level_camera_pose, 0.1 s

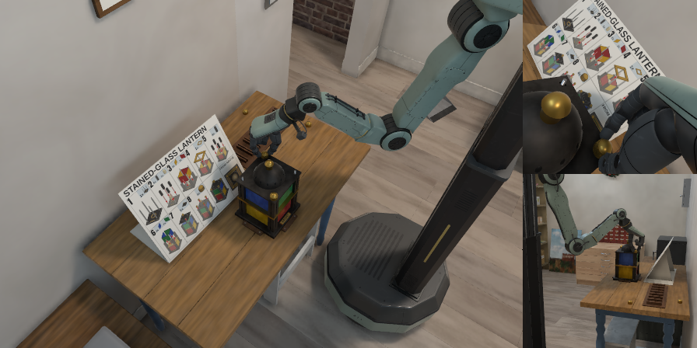R 15 1064 916, 0 100 0, -100 0 10, 7, tips 12 37 149, 26 73 151, 9 53 84, -13 50 75. Base. Camera 1285, 0 79 61, 100 -1 0
R504766479500600500400500510007t500500500i500500500m500500500r500500500 B500500500

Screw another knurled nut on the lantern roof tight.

R504766479500600500400500510000t509508498i496492498
